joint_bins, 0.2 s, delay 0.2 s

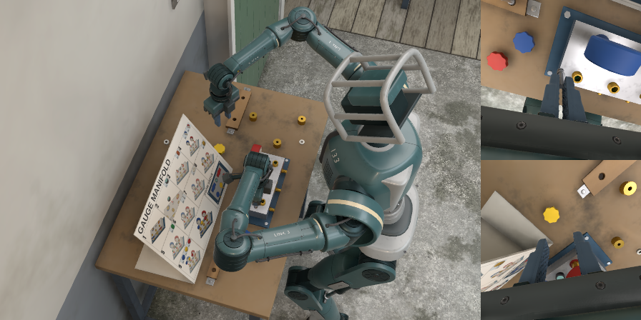R joints 106 28 -106 87 -76 83 -95, 504 -117 172, 0 0 -100, -48 -88 0, 34. L joints 103 38 -106 129 -87 78 -86, 324 112 121, 0 1 -100, 8 -100 -1, 7. Torso joints 386. Base. Camera 80 984 1784, 17 -51 -85, -95 -30 -1

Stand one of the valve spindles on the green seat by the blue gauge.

128 128 128 128 128 128 128 80 126 123 128 127 126 127 132 0 128 128 128 128
